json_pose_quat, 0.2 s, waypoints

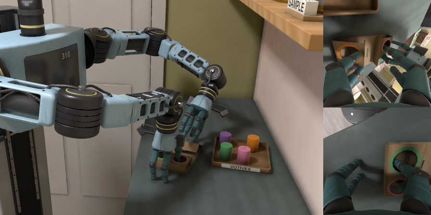R 394 130 15, 0 2 -100, -8 100 2, 68, tips 19 -43 131, 19 41 131, -19 45 131, -19 -43 131. L 405 264 75, -10 -72 -69, 20 -70 69, 63, tips 19 38 131, 19 -41 131, -19 -39 131, -19 39 131. Base. Camera 785 -687 593, -41 82 -39, 89 46 3
{"right": {"position": [0.394, 0.130, 0.015], "rotation": [0.001, -0.038, 0.999, 0.011], "gripper": 0.068, "thumb": [0.019, -0.043, 0.131], "index": [0.019, 0.041, 0.131], "middle": [-0.019, 0.045, 0.131], "ring": [-0.019, -0.043, 0.131]}, "left": {"position": [0.405, 0.264, 0.075], "rotation": [0.383, 0.917, 0.074, -0.085], "gripper": 0.063, "thumb": [0.019, 0.038, 0.131], "index": [0.019, -0.041, 0.131], "middle": [-0.019, -0.039, 0.131], "ring": [-0.019, 0.039, 0.131]}, "base": [0.000, 0.000, 0.000]}

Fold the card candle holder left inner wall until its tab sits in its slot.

{"right": {"position": [0.395, 0.129, 0.009], "rotation": [-0.001, -0.038, 0.999, 0.009], "gripper": 0.075, "index": [0.019, 0.047, 0.131], "middle": [-0.019, 0.044, 0.131], "ring": [-0.019, -0.045, 0.132]}, "left": {"position": [0.409, 0.233, 0.072], "rotation": [0.357, 0.923, 0.083, -0.118], "gripper": 0.058, "index": [0.019, -0.036, 0.131], "ring": [-0.019, 0.039, 0.132]}}
